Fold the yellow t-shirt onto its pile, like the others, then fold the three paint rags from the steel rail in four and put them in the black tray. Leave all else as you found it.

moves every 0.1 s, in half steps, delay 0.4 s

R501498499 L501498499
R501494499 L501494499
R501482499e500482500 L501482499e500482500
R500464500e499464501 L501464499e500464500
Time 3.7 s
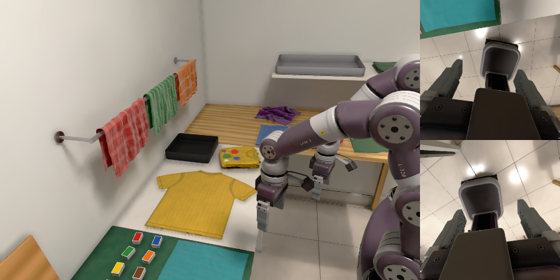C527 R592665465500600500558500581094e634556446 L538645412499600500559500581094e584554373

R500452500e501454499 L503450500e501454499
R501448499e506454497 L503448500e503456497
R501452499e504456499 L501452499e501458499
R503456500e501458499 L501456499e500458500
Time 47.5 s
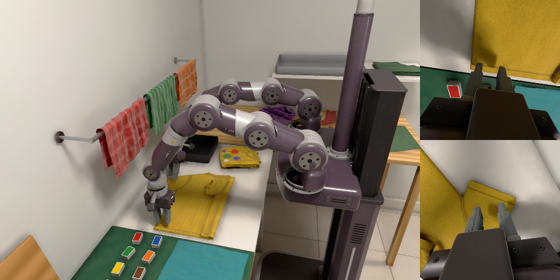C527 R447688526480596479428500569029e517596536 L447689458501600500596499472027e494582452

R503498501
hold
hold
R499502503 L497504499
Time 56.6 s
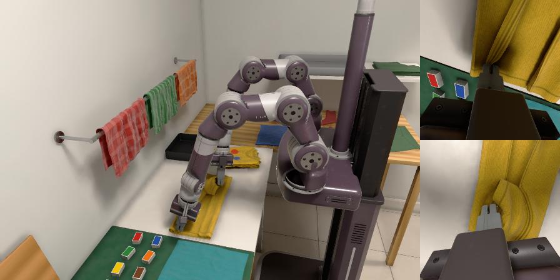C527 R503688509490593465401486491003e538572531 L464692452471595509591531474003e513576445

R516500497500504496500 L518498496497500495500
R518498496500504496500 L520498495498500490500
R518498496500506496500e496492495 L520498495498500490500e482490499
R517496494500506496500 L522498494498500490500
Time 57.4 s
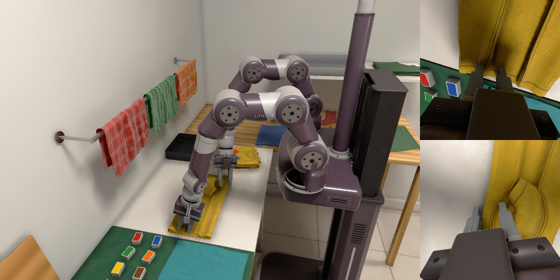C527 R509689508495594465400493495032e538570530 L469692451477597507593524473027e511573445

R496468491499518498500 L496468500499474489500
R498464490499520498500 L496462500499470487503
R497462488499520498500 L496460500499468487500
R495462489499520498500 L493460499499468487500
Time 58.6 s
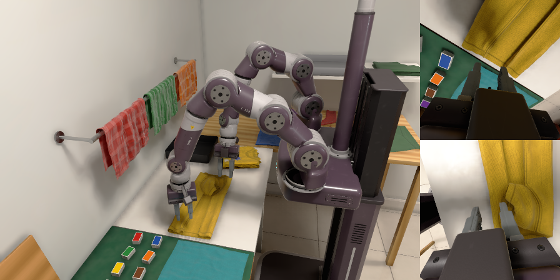C527 R509673502490594467404500528035e545556526 L470676449500600500599500515033e507560447

R490500463500528500500 L485504505500476500500
R489500461498530501500 L485504505500476500500
R489500461499532503500 L484504508501474497500
R489500461499532503500 L484504508501474497500
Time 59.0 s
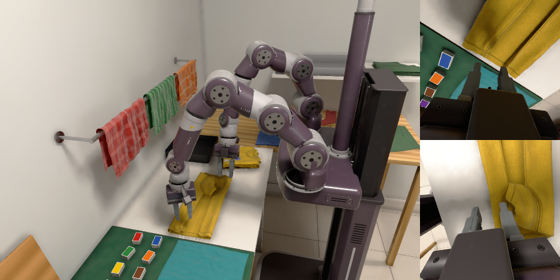C527 R508673500488594468406500534035e545556524 L469677450500600500598500519033e506561447

R488500459498532501500 L484504508500472500500
R489500457498532501503 L485506507500470500500
R487500458499534503500 L485506507500470500500
R486502456499534503500 L487506506500470500500
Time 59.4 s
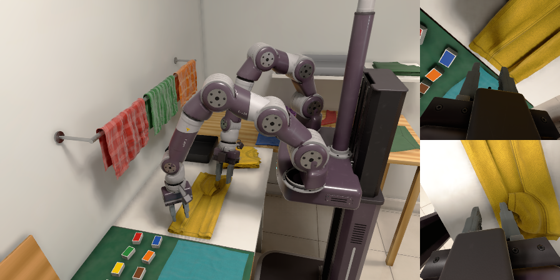C527 R505673492481594471416500554035e546557517 L465678451501600501593498538036e504564447

R486502456498534501500 L487506506500470500500
R484502457498536501500 L489508505502468499500
R484504457499536503500 L489506505502468499500
R486504456499534503500 L493506503500468500500
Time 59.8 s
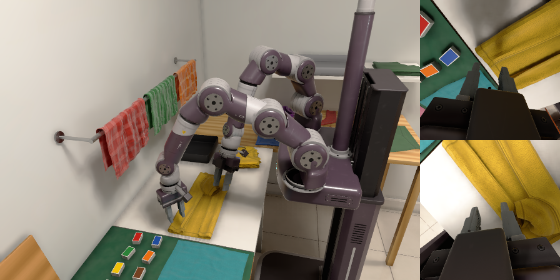C527 R502674482473593476432499573038e547559509 L461680452502600501582498557036e502567448

R486502456499534503500 L495508504500470500500
R484502457498536501500 L497508503500474500500
R484504457500536500500 L499508503500478500500
R486506460501532502500 L499506503500482500500
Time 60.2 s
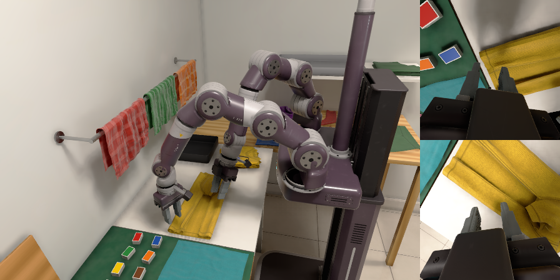C527 R498675473467593484454499589038e545561499 L458682453502600502566497575036e500570448

R493502475499520503500
Re500506491 L501500502500496500500e504508498
Le511510495
Re496500502 Le514512496
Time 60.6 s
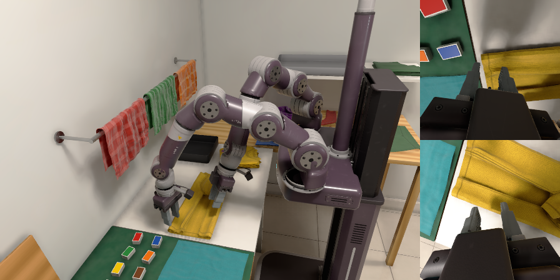C527 R495677463464593493479499598038e544564490 L457684453502600503551496586036e499572448

Le514512498
Re500504500 Le516514497
R499500494500504500500 L503498501500498500500
R493506479503516501500e497506493 L502502504500492500500e505512497
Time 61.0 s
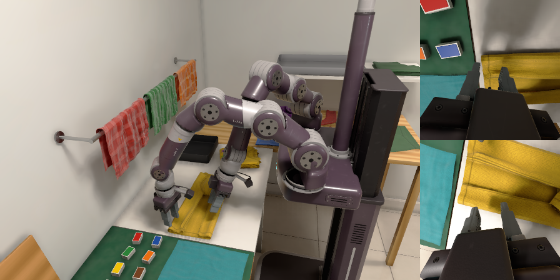C527 R494677461463593494484500599038e544565489 L457684454502600503548496588036e500574448

R489516466504528500500e495540465 L499508503502486499500
R486522460504532500500e497550460 L498508501503484501500
R490520465503526501500e497546469 L501506502500486500500
R497510484501514502500e499526483 Le504510500
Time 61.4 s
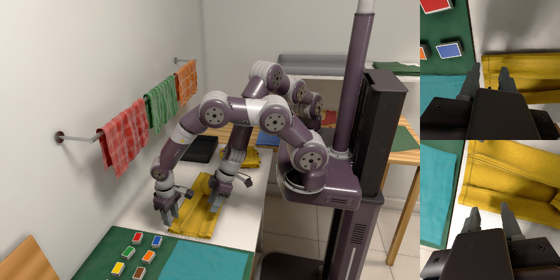C527 R494677460463593496487500599038e544567487 L457684454502600503547496588036e503576448

R501500497e498508496 L502498504
R501500497500504500500e501500502 L503498501501498502503e508510498
R494510483500514500500e497530484 L501502502501492502500e505512497
R488522470503524501500 L502506499500488500500
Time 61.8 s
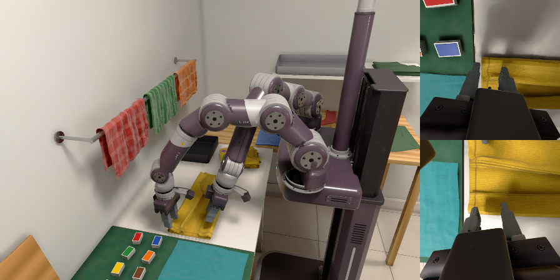C527 R491682452463593506507497600038e544575481 L457686454502600504538495593036e503578448

R489528466503526501500 L502508499500488500500
R491522471503522501500 L501506502502490499500
R496510486500512500500 L503502503500494500500
hold
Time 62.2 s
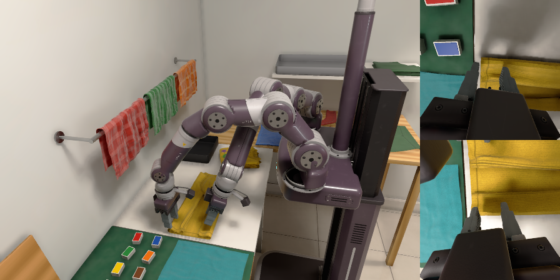C527 R490683450464593509515496599038e544581478 L457687454501600504534495594039e504580448

L503496503500500500500
R503498501
hold
L502500499
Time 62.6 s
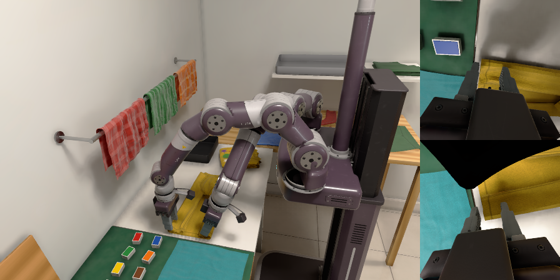C527 R488687445466593515528495596038e543588475 L457688454501600505528495596039e504580448

R503502503503500501500 L501504502
R503508503 L501508502502500499500
R504516505502500499500 L501514502504500498500
R504520505504500498500 L501518502504500500500
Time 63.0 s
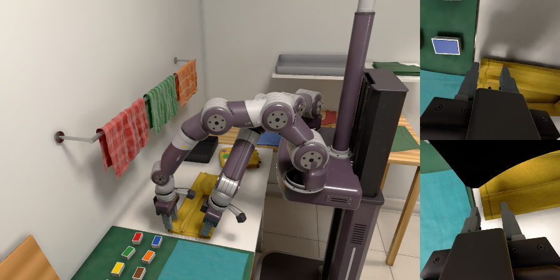C527 R488687445466593515528495596038e543588475 L457688454502600505528495596039e504581447

R503520503 L502520504
R503520501502500499500 L503520501502500499497
R503516501 L503518501502500499509
R503512501 L503512501
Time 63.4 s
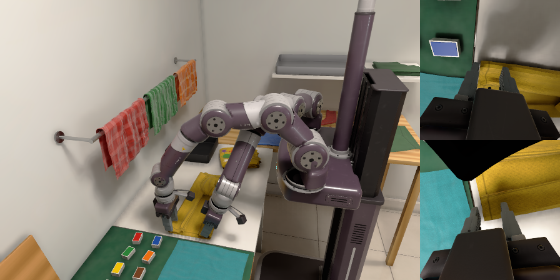C527 R489690445466593517528493596038e543591474 L456691454503600507528493596039e502583447

L503506501
R501504502500500500494 L503504501500500500494
hold
hold
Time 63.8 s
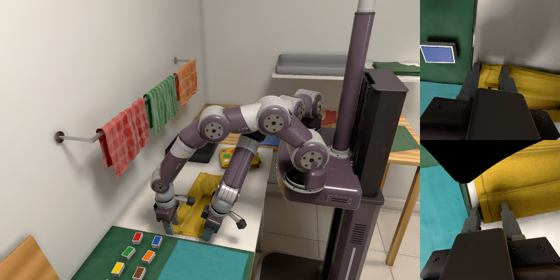C527 R489694445467593518528491596038e543595474 L456695454503600508528491596038e501586447

hold
R502502504500500500493 L503504501500500500493
hold
L503502501
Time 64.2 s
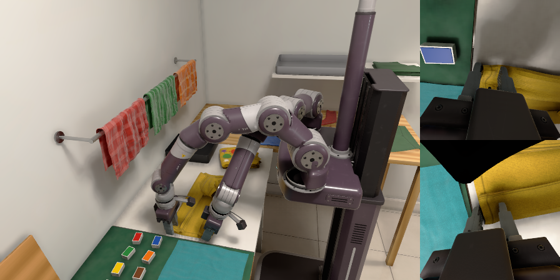C527 R489694445466592518528492596032e543595474 L456695454503600508528491596032e501587447

hold
R501502502500500500494 L502502499498500501494
hold
hold
